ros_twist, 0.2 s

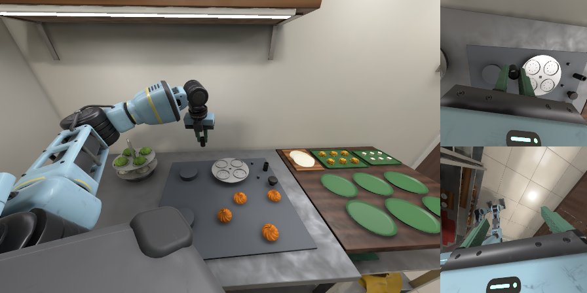R 314 -386 1153, 0 0 -100, 0 -100 0, 110. L 493 541 1006, 19 17 -97, 70 -72 1, 21. Base. Head 49 32. Camera 180 68 1314, 56 64 -52, 75 -66 0

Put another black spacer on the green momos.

right_twist: {linear: {x: 0.000, y: 0.000, z: 0.000}, angular: {x: 0.00, y: 0.00, z: 0.00}}
right_gripper: {position: 0.110}
left_twist: {linear: {x: -0.183, y: 0.132, z: 0.068}, angular: {x: 0.03, y: 0.01, z: 0.11}}
left_gripper: {position: 0.000}
cmd_vel: {linear: {x: 0.000, y: 0.000}, angular: {z: 0.00}}
head: {pan: 0.00, tilt: 0.00}
